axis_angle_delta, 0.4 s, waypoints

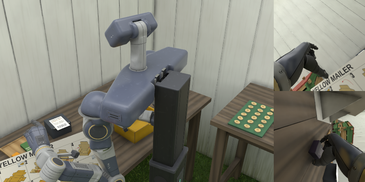R 373 -110 822, 55 9 -83, -10 99 4, 49, tips 15 3 124, 15 91 126, 6 43 74, -10 40 66, -21 39 60. L 348 267 1148, 78 -32 -54, -41 38 -83, 72, tips 15 12 123, 15 -106 123, 6 -44 75, -10 -40 66, -21 -39 60. Base. Camera -449 925 1904, 40 -77 -50, -88 -47 0

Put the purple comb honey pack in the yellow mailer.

right position: -0.1 0.0 -0.2; rotation: -0.23 0.40 0.88 0.1; gripper: 4.3; thumb: 0.0 0.5 0.0; index: 0.0 -0.4 0.0; middle: 0.0 0.0 0.0; ring: 0.0 0.0 0.0; little: 0.0 0.0 0.0
left position: 0.0 0.0 0.0; thumb: 0.0 -0.1 0.0; index: 0.0 0.1 0.0; middle: 0.0 0.0 0.0; ring: 0.0 0.0 0.1; little: 0.0 0.0 0.0
